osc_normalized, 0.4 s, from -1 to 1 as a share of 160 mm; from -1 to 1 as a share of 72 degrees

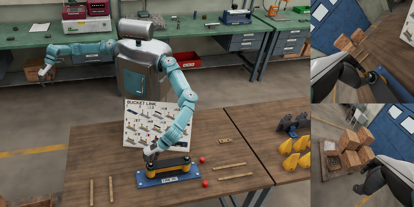R 521 -423 272, 0 0 -100, 99 -14 0, 26, tips 15 19 124, 15 75 125, 6 44 74. L 585 451 159, 0 1 -100, -68 73 1, 7, tips 16 -31 124, 16 -63 125, 7 -43 69. Base. Camera 1197 863 1118, -66 -42 -62, -55 84 2

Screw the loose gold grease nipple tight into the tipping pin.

[0.000, 0.000, 0.000, 0.000, 0.000, 0.000, 0.46, 0.000, 0.000, 0.000, 0.000, 0.000, 0.000, 0.000, 0.000, 0.000, -0.002, -0.004, 0.004, 0.000, 0.002, 0.504, 0.82, -0.005, 0.007, 0.000, 0.000, 0.000, 0.000, -0.003, 0.001, 0.014, 0.000, 0.000, 0.000]
